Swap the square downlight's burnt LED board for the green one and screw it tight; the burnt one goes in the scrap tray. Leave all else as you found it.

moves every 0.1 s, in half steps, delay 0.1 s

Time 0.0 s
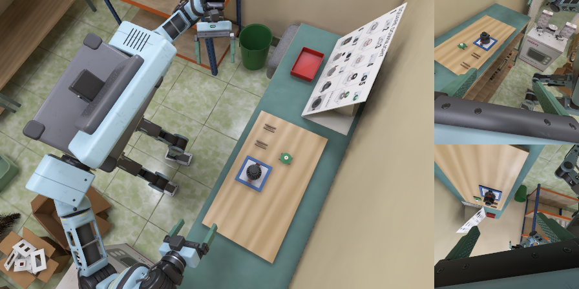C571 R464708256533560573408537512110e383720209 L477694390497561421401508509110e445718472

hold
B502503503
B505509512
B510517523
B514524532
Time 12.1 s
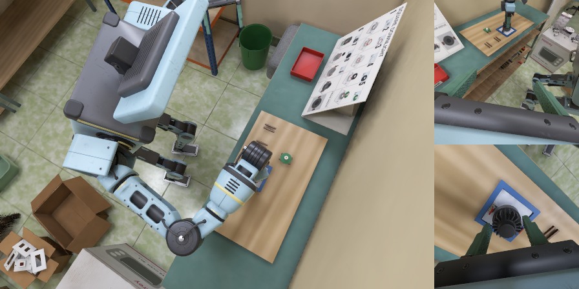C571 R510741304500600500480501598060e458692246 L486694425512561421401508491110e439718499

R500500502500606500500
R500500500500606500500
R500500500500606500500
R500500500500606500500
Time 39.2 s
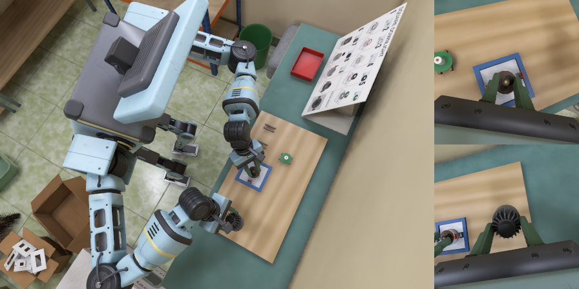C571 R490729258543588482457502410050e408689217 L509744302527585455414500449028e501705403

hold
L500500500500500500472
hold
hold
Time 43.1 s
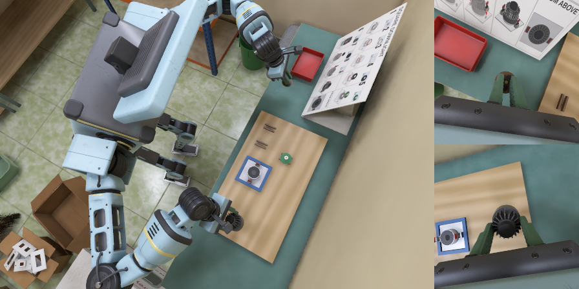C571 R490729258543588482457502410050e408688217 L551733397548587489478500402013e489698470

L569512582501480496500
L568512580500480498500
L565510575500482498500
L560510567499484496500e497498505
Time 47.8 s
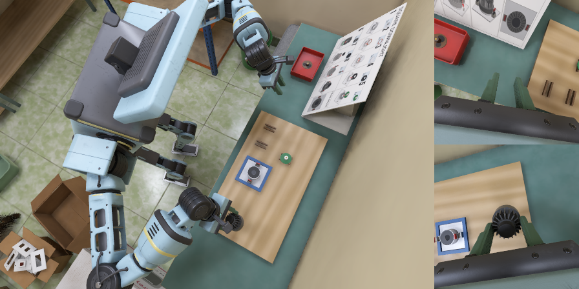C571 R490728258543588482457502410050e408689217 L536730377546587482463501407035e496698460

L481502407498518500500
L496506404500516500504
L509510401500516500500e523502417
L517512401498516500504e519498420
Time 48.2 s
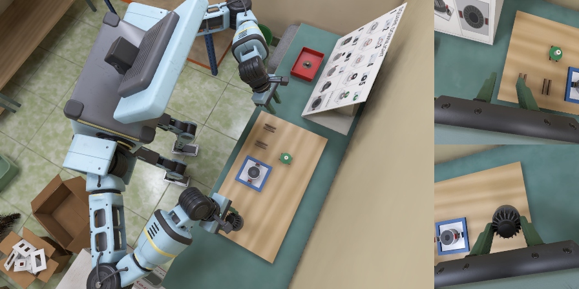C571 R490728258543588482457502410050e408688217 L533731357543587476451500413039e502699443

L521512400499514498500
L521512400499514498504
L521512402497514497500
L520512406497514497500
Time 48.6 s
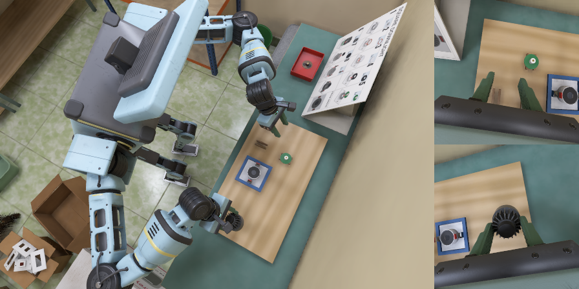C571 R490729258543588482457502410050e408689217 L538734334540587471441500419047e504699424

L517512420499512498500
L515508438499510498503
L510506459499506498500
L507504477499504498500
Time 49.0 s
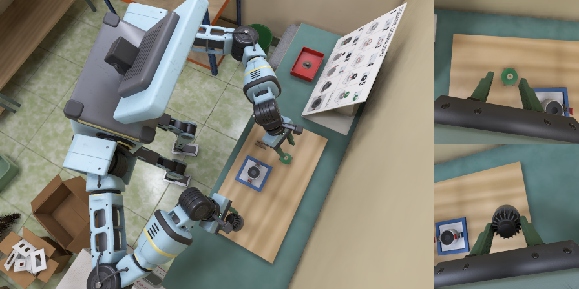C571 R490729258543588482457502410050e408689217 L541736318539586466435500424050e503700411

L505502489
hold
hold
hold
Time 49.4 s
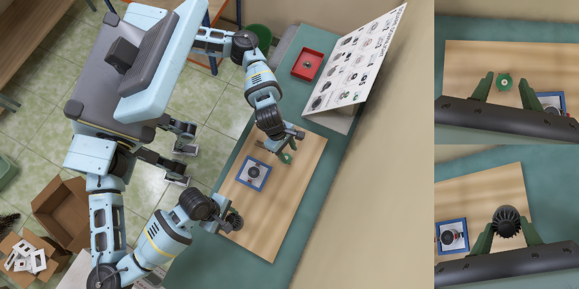C571 R490729258543588482457502410050e408689217 L542736316539585466434500425050e503700410

L500504500500500500496
L500510500500500500486
L498518500
L498526500500500500493
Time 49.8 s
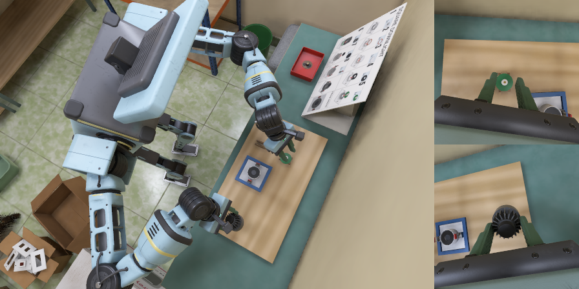C571 R490729258543588482457502410050e408689217 L542739316539585466434500425036e503701410

L500530500
L500532500
L500528500
L500522500
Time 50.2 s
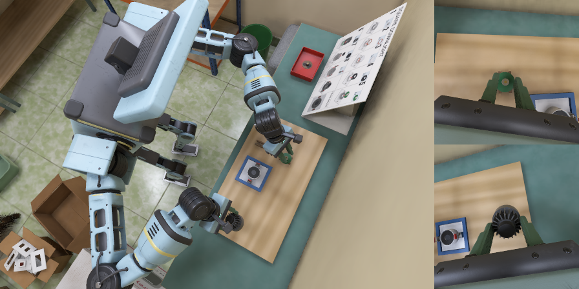C571 R490729258543588482457502410050e408689217 L542745316539585466434500425029e503704410

L498516500
L500510500
hold
hold
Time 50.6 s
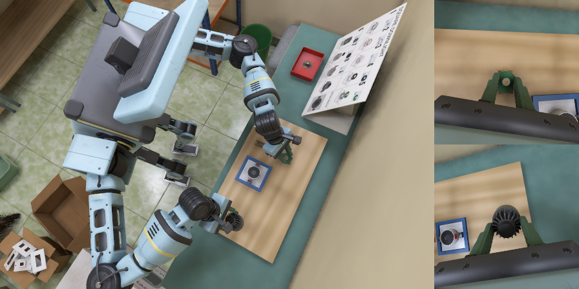C571 R490729258543588482457502410050e408689217 L542748316539585466434500425029e502706410

L498500500500500500471
hold
L500500500
hold
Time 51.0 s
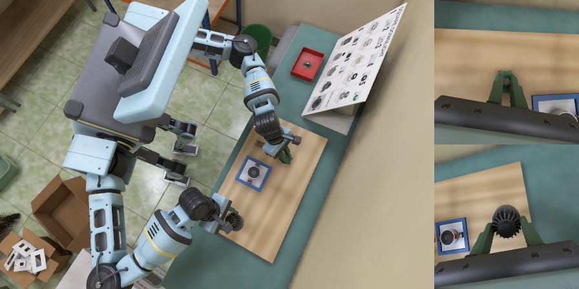C571 R490728258543588482457502410050e408689217 L541748316539585466434500425013e502706410

hold
hold
L500490500
L500478500
L497460497500502500500
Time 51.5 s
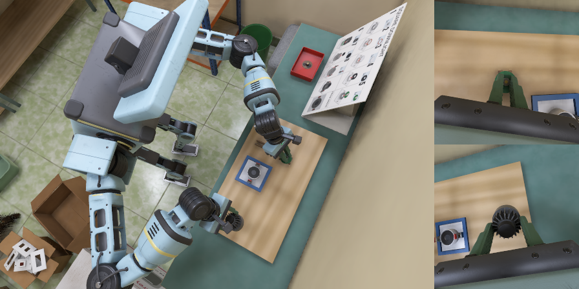C571 R490729258543588482457502410050e408689217 L542745316539585466434500425013e503705410

L489448495500504500500
L470450487500508500500
L452462478501514502500
L429478469502520500500
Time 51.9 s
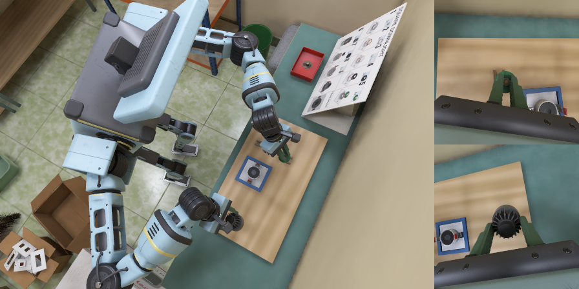C571 R490728259543588482457502410050e408689217 L535735313536586463429500430013e503700409

L416492464500524500500e497494485
L410502463500524500500e496498483
L414506463500524500500
L431514471500520502500
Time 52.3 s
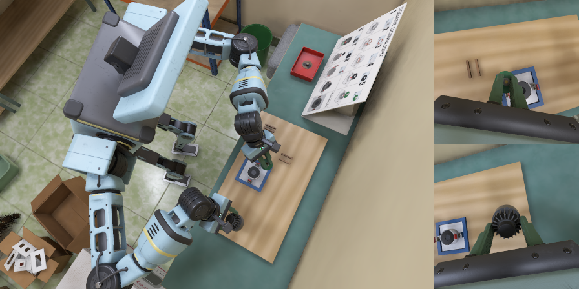C571 R490728258543588482457502410050e408688217 L519734306531585458419501442013e503699406

L452518478500514502500
L474524488500508500500
L489524495
L496518499
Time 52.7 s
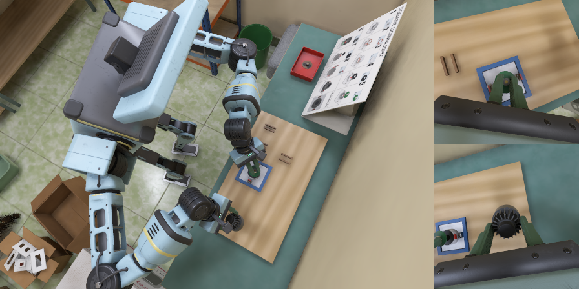C571 R490729258543588482457502410050e408688217 L510739301526586455414500449013e501703403

L500512500
hold
hold
L500500500
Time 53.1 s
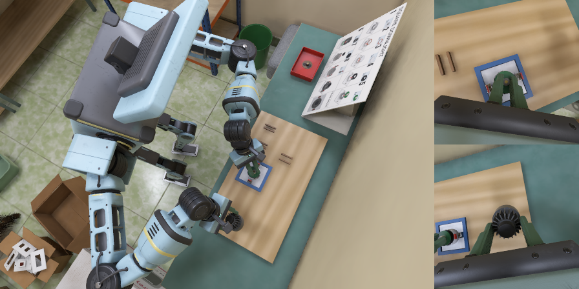C571 R490728258543588482457502410050e408688217 L510741301526586455414500449013e501703403

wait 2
L500502500
L500504500
L500506502
L500508502
L500510502
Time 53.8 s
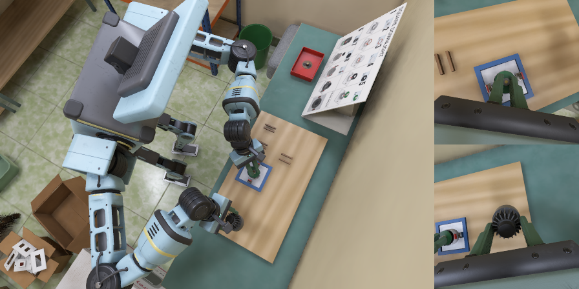C571 R490729258543588482457502410050e408688217 L509742302526586455414500449013e501704403

L500512500
L500508500
L500504500
hold
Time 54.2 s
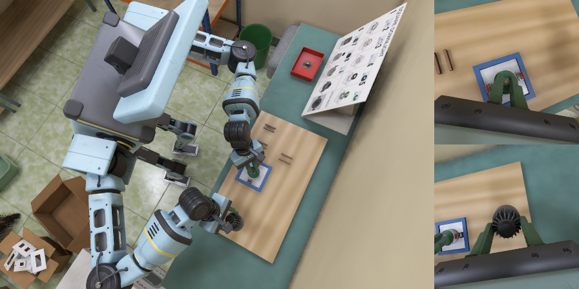C571 R490728258543588482457502410050e408688217 L509744302526585455414500449013e501705403

hold
L500502500500500500515
hold
hold
hold
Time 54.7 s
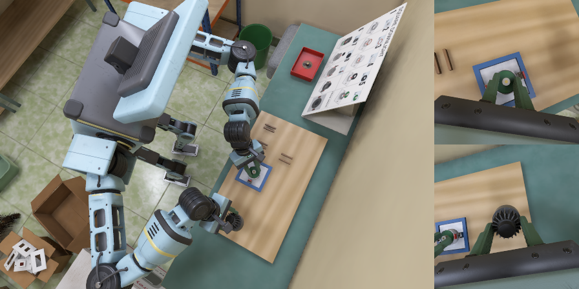C571 R490729258543588482457502410050e408688217 L509744302526585455414500449028e501705403

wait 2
L500492500
L501482502500500500504
L502470511
R500500502 L505460522500496500500
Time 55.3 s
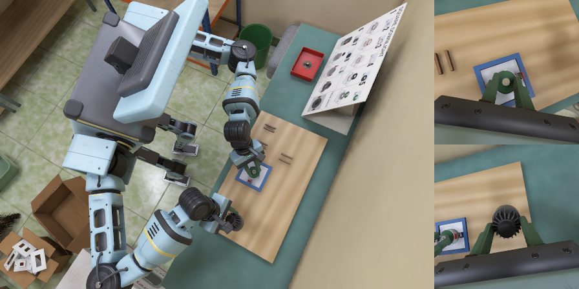C571 R490729258543588482457502410050e408688217 L510741302526585455414500449032e502704404

R504500511500500502500 L511458542501488502500
R511500523503498507500 L514462563501484502508
R523502544505498514500 L520470583501480502500
R532504565506496518500e589492525 L523476594503478503507
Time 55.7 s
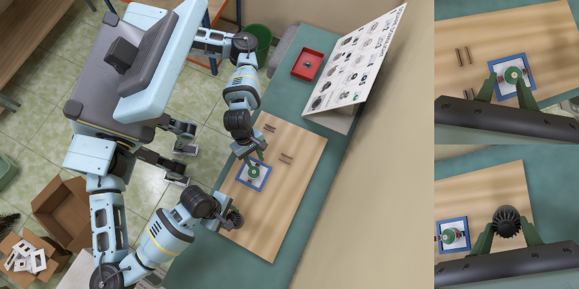C571 R491729262540590483458502409050e416688219 L512733313530586458419500442040e504700414

R541506581507494522500e606490537 L525478596503476503500
R543504590510494527500e612492549 L524478598501476502506e503482577
R544504594510494527500e610494558 L522478598502476500500
R546504595511494525500e603496567 L523478596502476500505
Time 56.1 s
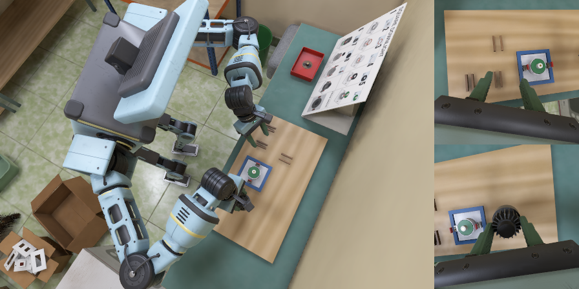C571 R498730278525596489461500408050e434687226 L516728332534587465429499429053e504698427

R543506590511494525500e591500568 L521482587502478500500
R539508581511494523500e575502565 L518482574500482500500
R529512562508496516500 L510488552500488500500
R521516542506498512500 L507492530502492500500
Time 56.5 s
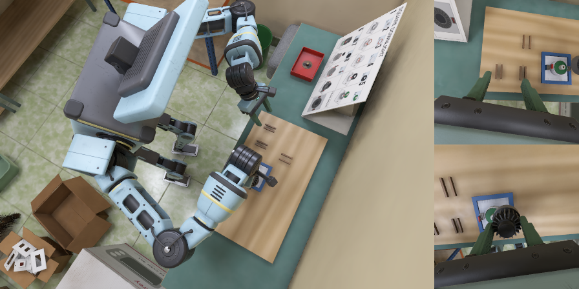C571 R507732298506600497465499406050e454687241 L521724351540587471442500419058e502695442

R510520521 L503496513
R503522507501498502500 L501500502500500500505
R500516500 L500500500500500500500
R500510500
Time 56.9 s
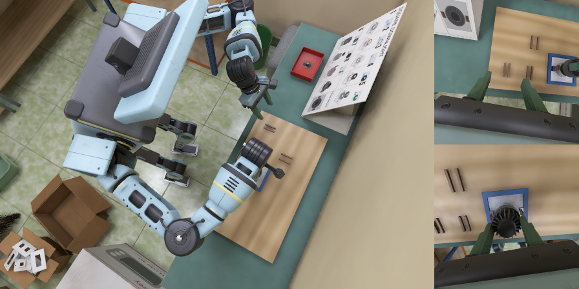C571 R510736304500600499467499406050e458689246 L521723355541587473444500417063e502695445

L500500500500500500497
hold
hold
hold
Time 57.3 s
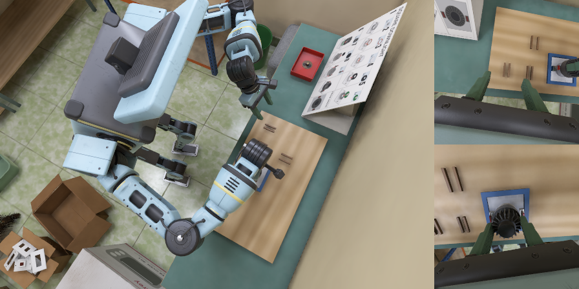C571 R510737304500600499467499406050e458690246 L521723355541587473444500417060e502695445

hold
R500500500
R500502500
R500506500
R500508500
R500510500
R500510500
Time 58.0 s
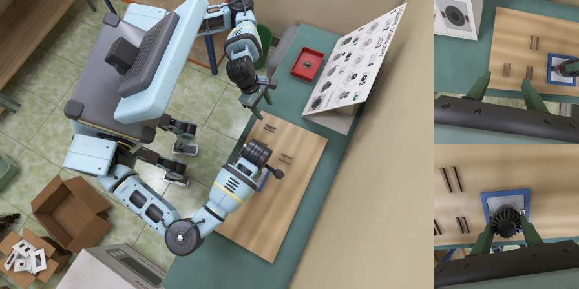C571 R510739304500600499467500406050e458690246 L521723355541587473444500417060e502695445

R500510500
R500510500
hold
R500504500
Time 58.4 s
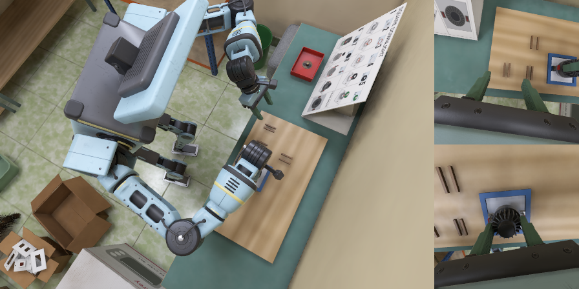C571 R510740304500600499467499406050e458691246 L521723355541587473444500417060e502695445

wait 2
R500504500500524500500
R500504500500552500500
R500504500500574500500
R500504500502592500500
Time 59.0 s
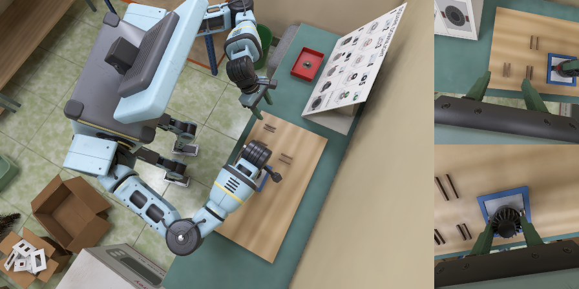C571 R510740304500600499444499417050e458692246 L521723355541587473444500417060e502695445

R500504500502600500500
R500504500500602500500
R500504500500600498500e500498500
R500504500502600499500
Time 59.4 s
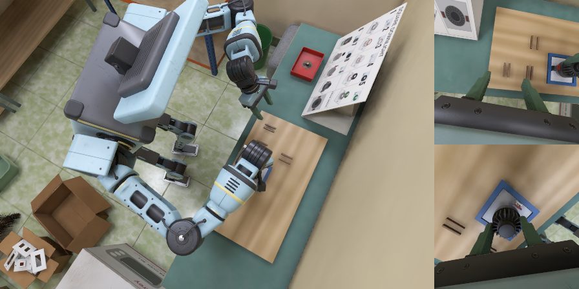C571 R510740304500600499405500468050e459692247 L521723355541587473444500417060e502695445

R500504500502602499500
R500504500500602500500
R500504500500602500500
R500504500500602498500
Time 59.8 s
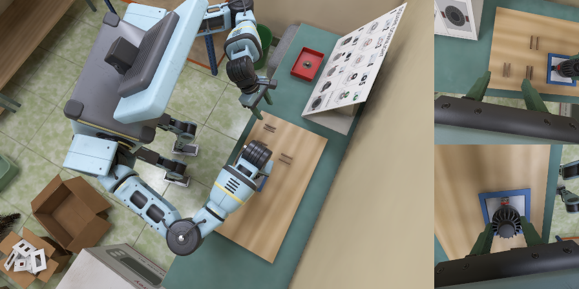C571 R510741304500600499414500551050e458693247 L521723355541587473444500417060e502695445

R500504500500602498500
R500504500500600498500e500498500
R500504500500600498500
R500504500500602500500
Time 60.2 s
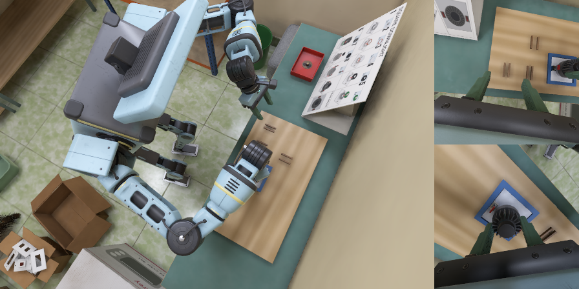C571 R510741304500600499464500593050e458693247 L521723355541587473444500417060e502695445

R500504500500602500500
R500504500500602500500
R500504500500602500500
R500504500500600500500
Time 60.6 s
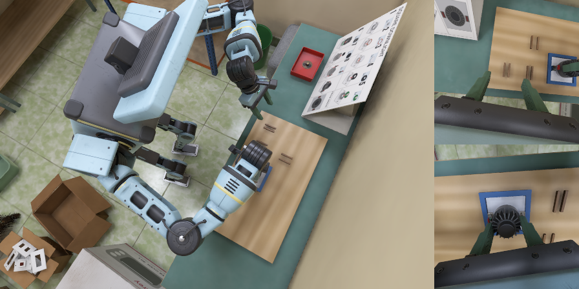C571 R510741304500600499548500588050e458694247 L521723355541587473444500417060e501695445

R500504500500600500500e500500500
R500504500500598500500
R500504500500582500500
R500504500500562500514
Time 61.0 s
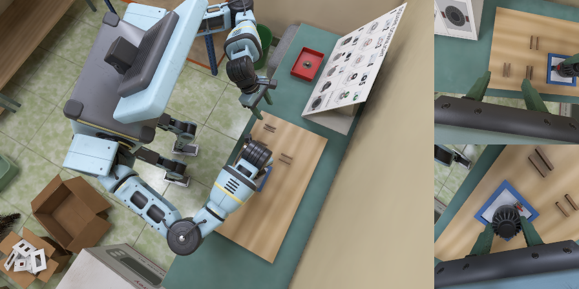C571 R510741304500600499594500533050e458694247 L521723355541587473444500417060e501695445

R500504500500536500510
hold
hold
R500500500500496498500
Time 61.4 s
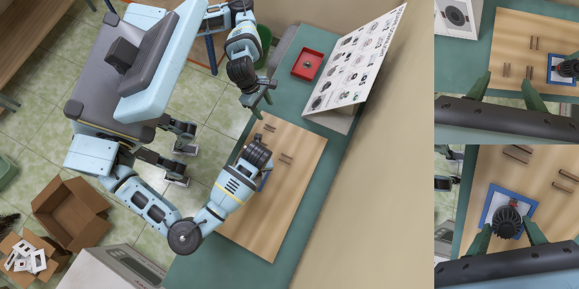C571 R510741304500600499599500511060e458695247 L521723355541587473444500417060e501695445

R500500500500476500500
R500500500500450500500
R500500500500424500500
R500500500500406500500
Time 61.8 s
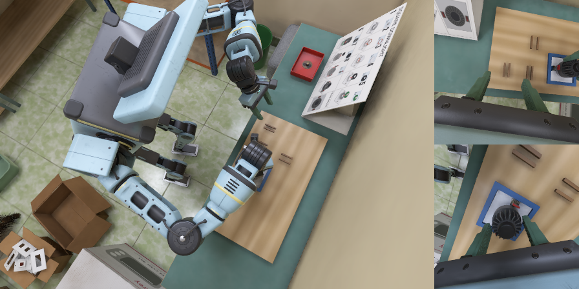C571 R510741304500600499593500538060e458695247 L521723355541587473444500417060e501695445

R500498500500400500500
R500498500500398500500e499492498
R500500500498396500500
R500500500498396500500
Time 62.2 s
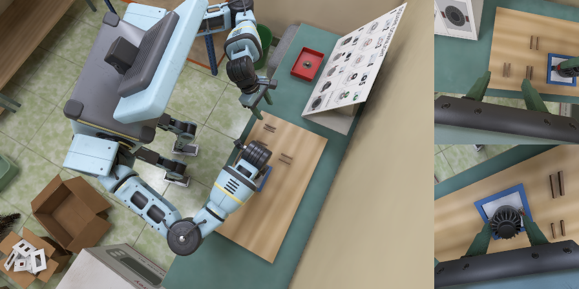C571 R510741304500600500540500591060e458694247 L521723355541587473444500417060e501695445

R500500500500396500500
R500500500500396500500
R500500500500398500500
R500500500500398500500e499490498
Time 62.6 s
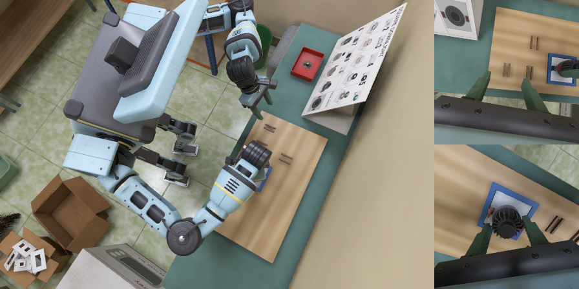C571 R510741304500600499463501593060e458694246 L521723355541587473444500417060e501695445

R500500500500396500500
R500498500500396500500
R500500500498398500500
R500500500498398500500
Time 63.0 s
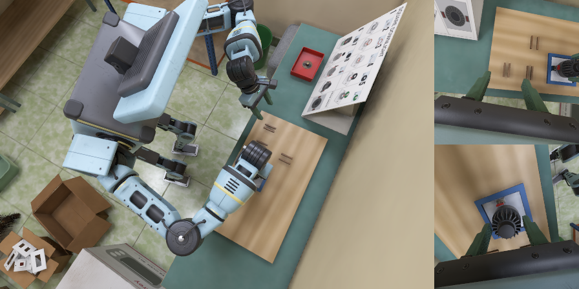C571 R510741304500600500408500539060e458692246 L521723355541587473444500417060e501695445

R500500500500396500500
R500500500500396500500
R500500500500398500500
R500498500498398500500e499492498
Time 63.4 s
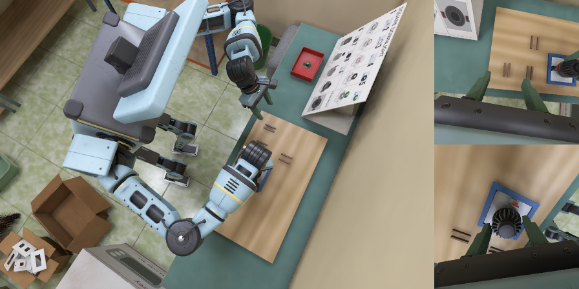C571 R510741304501600500407500462060e458693246 L521723355541587473444500417060e501695445

R500498500498396500500
R500500500500396502500
R500500500500398502500
R500500500500400500500
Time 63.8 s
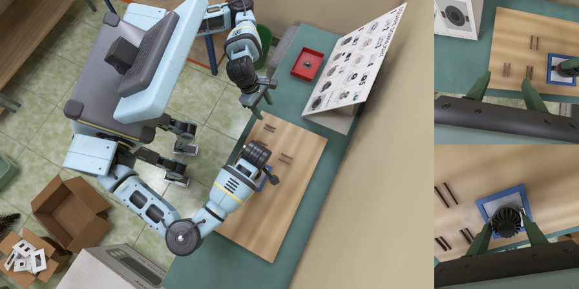C571 R510741304500600500462500408060e458692246 L521723355541587473444500417060e501695445

R500500500500416500500
R500500500500438500500
R500500500500466500500
hold
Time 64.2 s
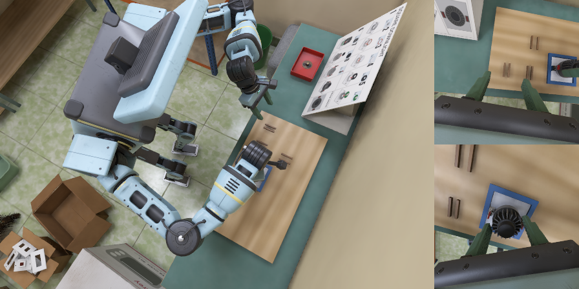C571 R510741304500600500517500401060e458692246 L521723355541587473444500417060e502695445

hold
R500500500498500500480
hold
hold
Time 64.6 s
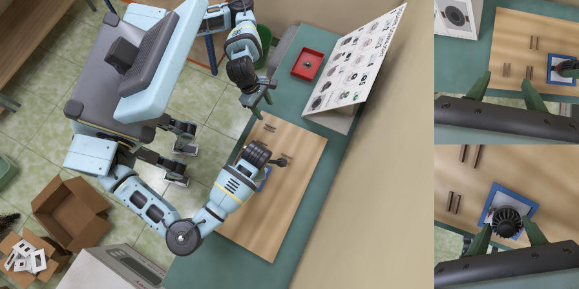C571 R510741304500600499519499402058e458692246 L521723355541587473444500417060e502695445

hold
hold
hold
R500500500500524500500e500494500
R500500500502552500500
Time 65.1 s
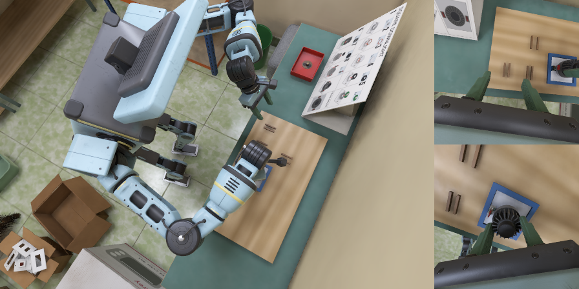C571 R510741304500600499512499401050e458691246 L521723355541587473444500417060e501695445

R500500500502574500500
R500500500500592500500
R500500500500600500500
R500500500502600500500
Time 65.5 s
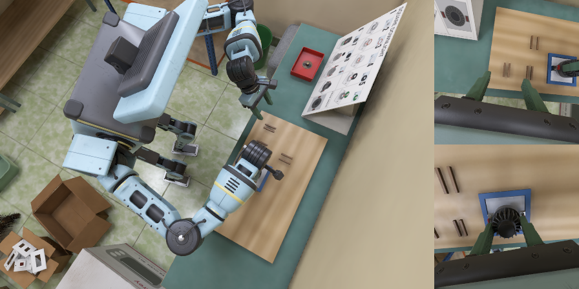C571 R510741304500600499449499414050e458692246 L521723355541587473444500417060e501695445

R500500500502600499500e499498498
R500500500500600498500
R500502500500600500500
R500502500502600500500
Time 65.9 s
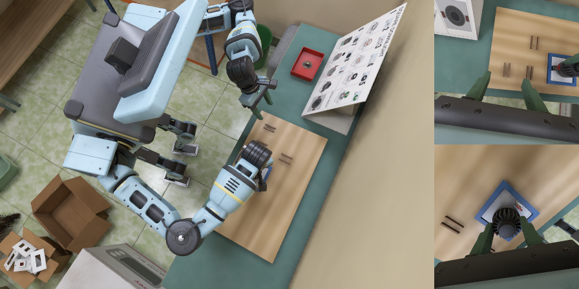C571 R510741304500600499404500474050e458692246 L521723355541587473444500417060e502695445

R500502500500600498500
R500502500500602498500
R500502500500602498500
R500502500500600498500e500498500
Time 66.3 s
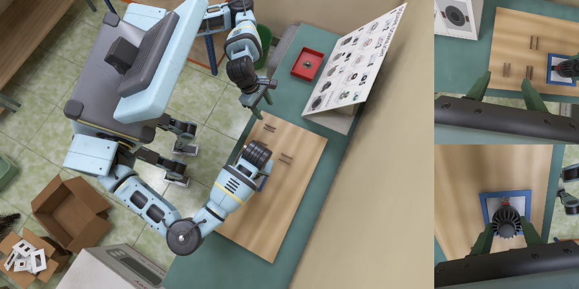C571 R510741304500600499413500549050e458693246 L521723355541587473444500417060e502695445

R500502500500600498500
R500502500500600498500
R500502500500600498500
R500502500500602500500
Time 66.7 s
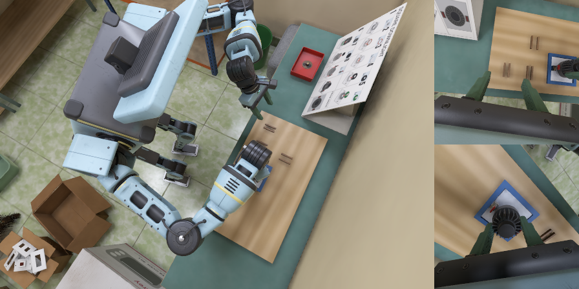C571 R510741304500600499470501596050e458693246 L521723355541587473444500417060e501695445

R500502500500602500500
R500502500500600500500e500498500
R500502500500600500500
R500502500500600500500
